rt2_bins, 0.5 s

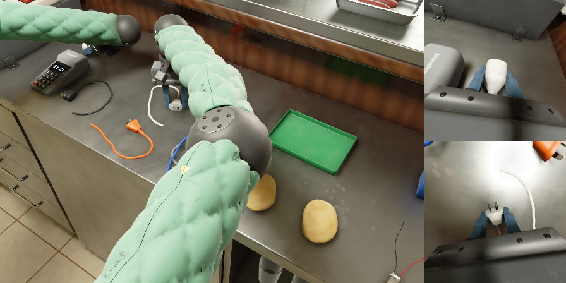R 935 178 14, -9 -5 -99, -50 87 0, 35. L 1001 569 22, 0 83 -56, 100 0 0, 41. Camera 321 -343 698, 58 38 -72, 55 -84 0

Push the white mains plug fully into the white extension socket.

0 128 129 155 128 128 128 197 118 109 166 132 128 104 182
